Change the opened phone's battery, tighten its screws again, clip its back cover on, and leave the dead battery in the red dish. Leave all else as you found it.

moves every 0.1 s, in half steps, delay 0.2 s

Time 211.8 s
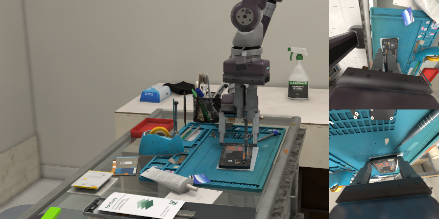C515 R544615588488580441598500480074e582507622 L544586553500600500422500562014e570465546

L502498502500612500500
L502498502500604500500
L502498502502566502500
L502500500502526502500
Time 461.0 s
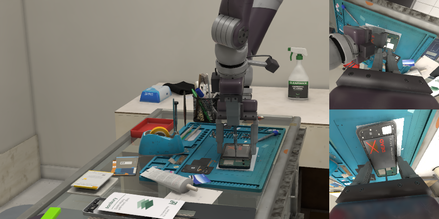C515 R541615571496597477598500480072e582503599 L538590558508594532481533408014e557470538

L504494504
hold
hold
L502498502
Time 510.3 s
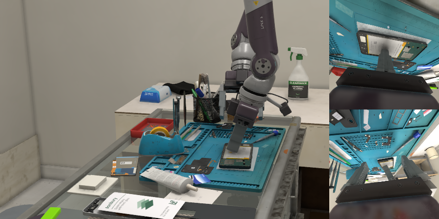C515 R549604611488580441598500480094e586496638 L539614576467594507479500402000e557490573

L502506498
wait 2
L502502498
L502500498
L502496498
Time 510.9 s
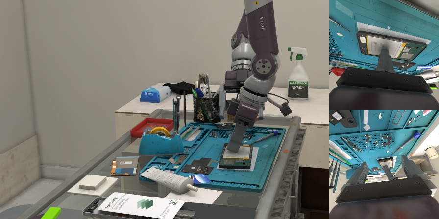C515 R549604611488580441598500480094e586496638 L539614576467594507479500402000e557491573

L502494498
L502492500
L502492500
hold
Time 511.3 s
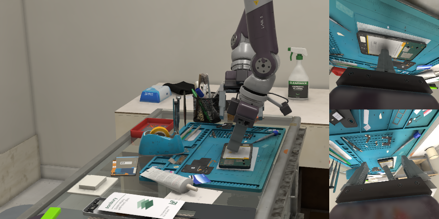C515 R549604611488580441598500480094e586496638 L539613576467594507479500402000e558490572

hold
hold
L500492500501500494500
L500486498502502484500
L500478498501506474500
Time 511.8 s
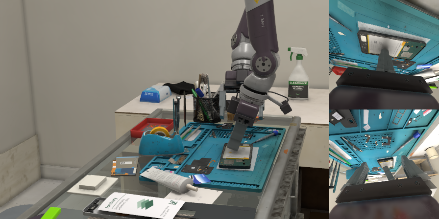C515 R549604611488580441598500480094e586496638 L539613576468594507479500402000e558489572

L498476498499510470500
L494480497496516477500
L494490495493518487500
L496496498493518493500
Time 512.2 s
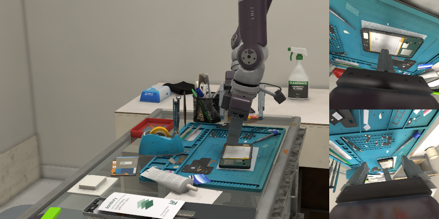C515 R549604611488580441598500480094e586496638 L538609577485599508474504403000e556483566

L496496500494520495500
L492494499494520495500
L494494497494520495500
L496496496494520495500
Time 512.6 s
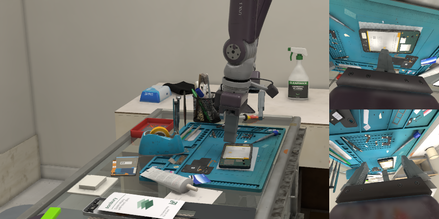C515 R549604611488580441598500480094e586496638 L537608576491599505461501408000e555483566

L494496495495526493500
L484494496495550491500
R501498494 L478496496493576489534
R498498482 L472500495495592493500
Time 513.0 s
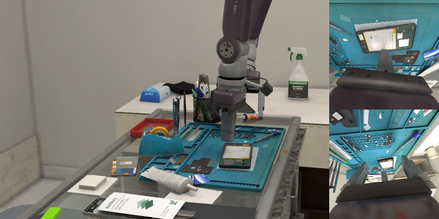C515 R549604611488580441598500480094e586496638 L535607576496600502445499417000e553483565

R496500463 L469502493498598498500
R491500437 L469504493500602500500
R486500420 L469506491500600502500
R486500422500498500500 L473506493500590502500
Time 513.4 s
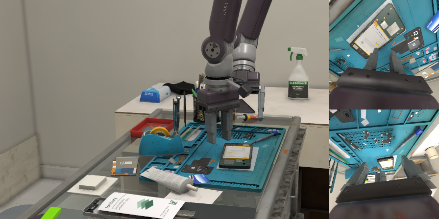C515 R548604606488580441598500480094e585496633 L529607575501600500405501469034e550486563

R491504437 L479508494500574500500
R496510463 L486516497500548500500
R500516484 L494522499500522502500
L502514500500506502500
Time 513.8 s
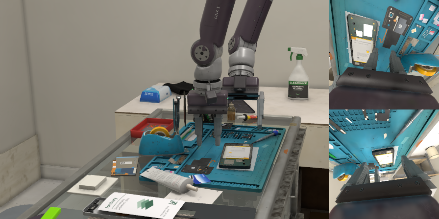C515 R545605591489580441598499481094e584498624 L523610573501600500404501528034e548489562

hold
L502498500
hold
hold
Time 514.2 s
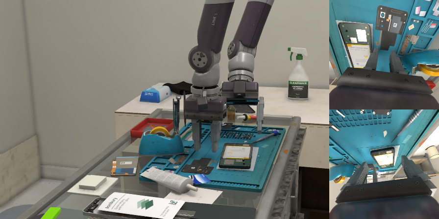C515 R545607590489580441598500481094e583499624 L523612573501600500406501533034e547491563

R501508494 L502508500
R499520490 L502518500
R499526488 L504522500
R499526490500502502500 L502520500502500500500
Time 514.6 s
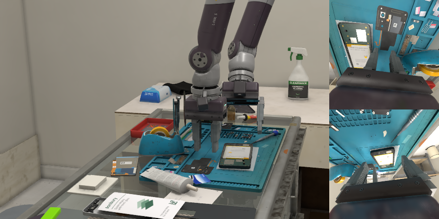C515 R545608589489580441598499481094e583501623 L522614573501600500406501533034e547493563

R501522492 L502512498
R502516496500500500474 L502506498
R502508500500500500500 L504502500
L504502500
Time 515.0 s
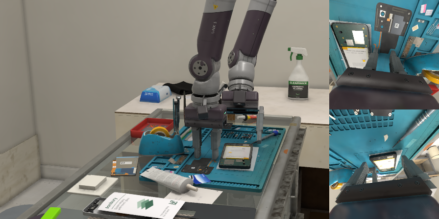C515 R544613587488580441598500480089e582506622 L522617573501600500406501533034e546495563

hold
L502500500
hold
hold
L502502500
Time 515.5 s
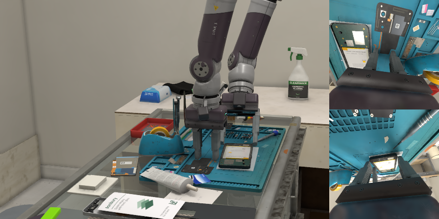C515 R544614587488580441598500480074e582506622 L523618573501600500406500533034e546496563

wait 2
L502502500500500500496
hold
L502502500500500500496
L502502500500500500496
L502502500500500500496
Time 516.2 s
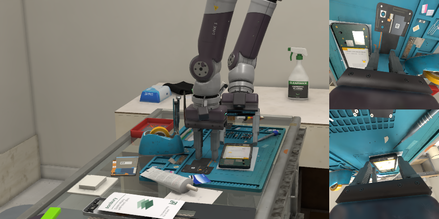C515 R544614587488580441598500480074e582506622 L523618573500600500406500533027e546496563

hold
L502502500500500500496
L502502500500500500496
L502500500
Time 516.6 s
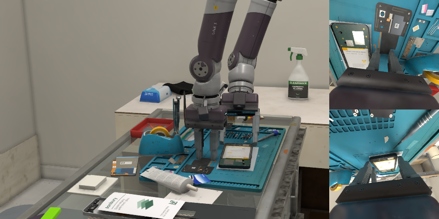C515 R544614587488580441598500480074e582506622 L523618573500600500406500533025e546496563

L502500500502500500505
L502498500
L502496500
hold
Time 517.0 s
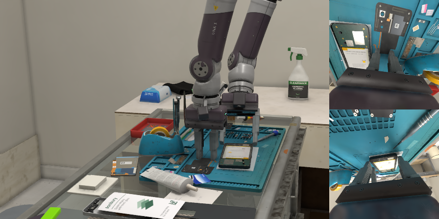C515 R544614587488580441598500480074e582506622 L523618573500600501406500533025e546496563

L502496500
R504502500 L502494500
hold
L502494500
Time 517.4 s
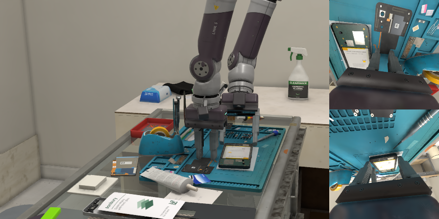C515 R544614587488580441598500480074e582506622 L523618573500600501406500533025e546495563

hold
hold
hold
hold
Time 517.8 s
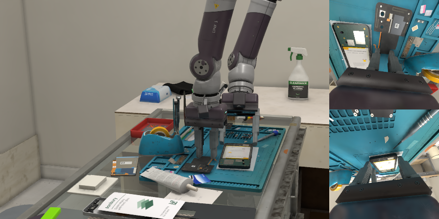C515 R544614587488580441598500480074e582506622 L523617573500600501406500533025e546495563

hold
L502488502
L504478502
L512474503
L524478504498496500500
L537486508498494500500
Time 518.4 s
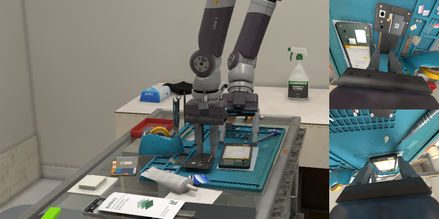C515 R544614587488580441598500480074e582506622 L523613574500600501406500533025e547491563

L547494511500492500500
L551498513500490500500
L553500514500490498500
L553498514500492498500
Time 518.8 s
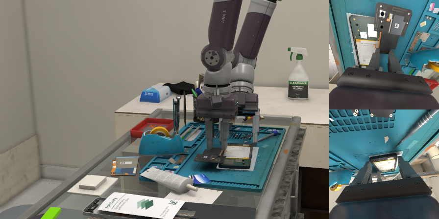C515 R544614587488580441598500480074e582506622 L532612575500600500404500528025e551488566

L549500513500492500500
L537504510500492500500
L523506506
L512506501
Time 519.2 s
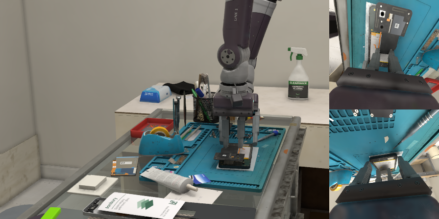C515 R544614587488580441598500480074e582506622 L541612578500600500402500522025e554487570

hold
hold
L502498500
hold
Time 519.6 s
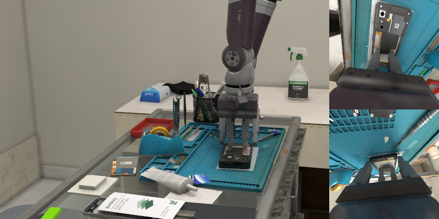C515 R544614587488580441598500480074e582506622 L543613578500600500402500521025e554488571

hold
L502500500
L502504498
L502504498
L500504500
L500502500
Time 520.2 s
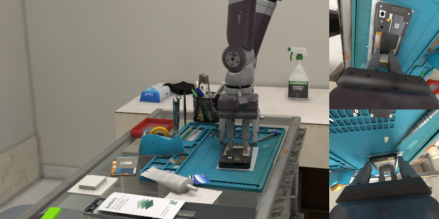C515 R544614587488580441598500480074e582506622 L543614578500600500402500521025e554488571

L502502500
hold
hold
hold
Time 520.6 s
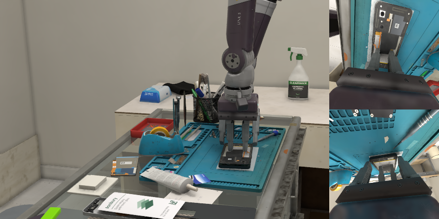C515 R544614587488580441598500480074e582506622 L543615578500600500402500521025e554489571

hold
hold
hold
L502500498
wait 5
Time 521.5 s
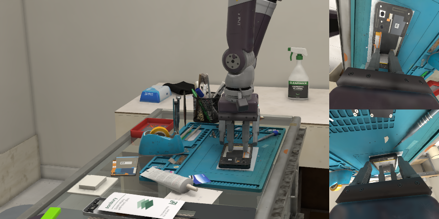C515 R544614587488580441598500480074e582506622 L543615578500600500402500521025e554489571

L502500500
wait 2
L500500500500500500510
L500500500500500500509
hold
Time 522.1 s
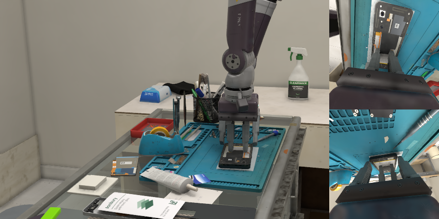C515 R544614587488580441598500480074e582506622 L543615578500600500402500521035e554489571

L502496500
hold
L502496500
L502496500
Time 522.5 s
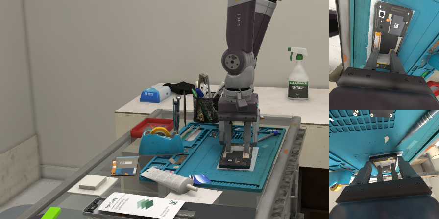C515 R544614587488580441598500480074e582506622 L543615578500600500402500521034e554489571

L502496500
hold
hold
L501488492502500498500
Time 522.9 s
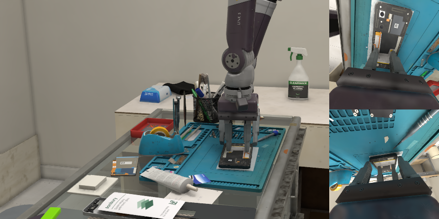C515 R544614587488580441598500480074e582506622 L543614578500600500402500521034e554489571

L498480480502500496466
L494482463501500492500
L495490451501500488500
L494496445503500486500
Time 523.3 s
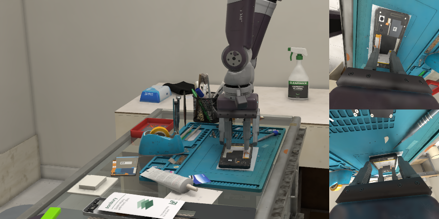C515 R544614588488580441598500480074e582506622 L542612574503600501402503521002e553486566

L493498447503500486500
L496504459501500490500
L501512474499500494500
L501514488498500496500
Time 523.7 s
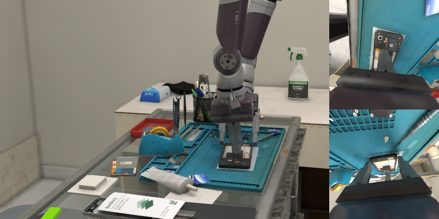C515 R544614587488580441598500480074e582506622 L540612564513599503403512521000e549487556

L502510496
L502506500
L502504500
L502504500
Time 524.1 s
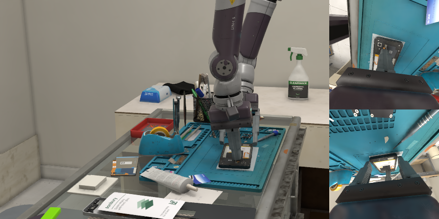C515 R544614588488580441598500480074e582506622 L540614562515599503403514521000e547490555

L502506500
L502506500
L502506500
L502508500
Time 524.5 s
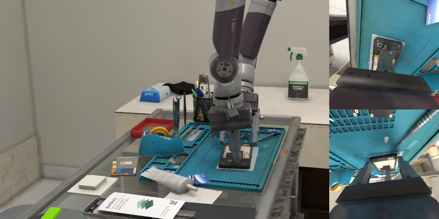C515 R544614588488580441598500480074e582506622 L540615562514599503403513521000e547491555

L502506500
L502500500
L502496500
L502492500
L504490500
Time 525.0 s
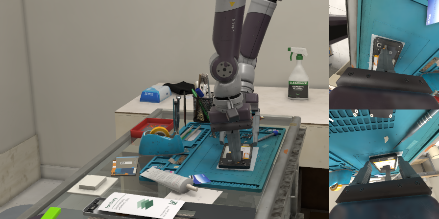C515 R544614588488580441598500480074e582506622 L540615562514599503403513521000e547490555

L504490500
hold
L500496500
hold
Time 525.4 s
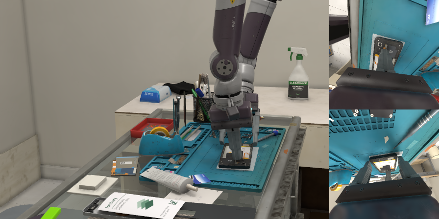C515 R544614588488580441598500480074e582506622 L540613562514599503403514521000e548489555

hold
hold
L502476500
L502452504500496502500
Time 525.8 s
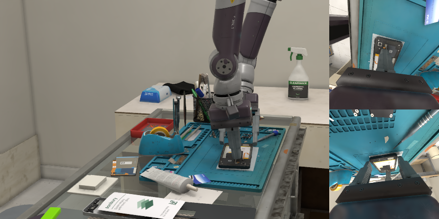C515 R544614587488580441598500480074e582506622 L540613562515599503403514521000e548489555

L494426515498478502500
L485414531494454501539
L473420547490428501500
L465438561490410501500
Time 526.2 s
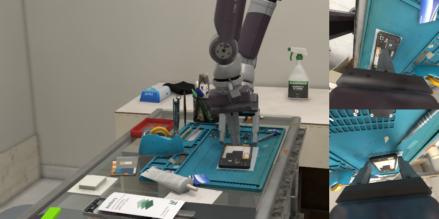C515 R544614587488580441598500480074e582506622 L538600565512599503401512505005e553477555

L463448566490402503500
L463450566492400503500
L463454566492402503500
L465460565494400503500
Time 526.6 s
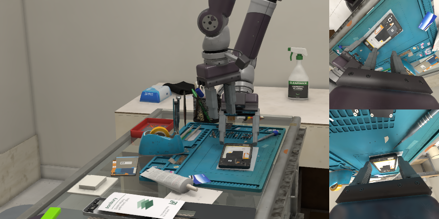C515 R544614587488580441598500480074e582506622 L531588578508600502420508441039e559471561

L465468565496400504500
L465476565498400504500
L467484565498400504500
L469490565497400506500
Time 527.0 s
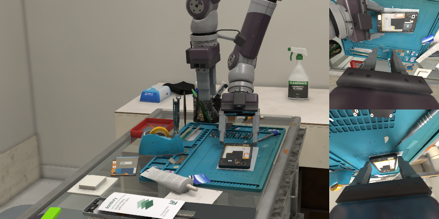C515 R544614587488580441598500480074e582506622 L523581591504600502478503402039e560472566

L469494563499400506500
L467496563501400506500
L467498563503400506500
L467498563505402507500
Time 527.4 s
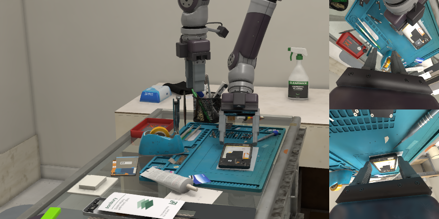C515 R544614588488580441598500480074e582506622 L516580605499600501549501413039e559478573

L470500555506412505500
L475504548506428505500
L479514530504454502500
L484520516502478502500
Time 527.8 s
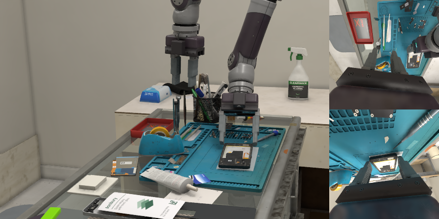C515 R544614588488580441598500480074e582506622 L509580617495600502591505458039e558486579

L491516505
hold
hold
hold
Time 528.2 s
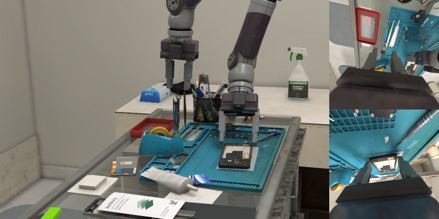C515 R544614587488580441598500480074e582506622 L507583619494600502594506467039e557491581

L502508502496500500500
L502518504492500499500
L501526506490500499500
L502528504492500499500
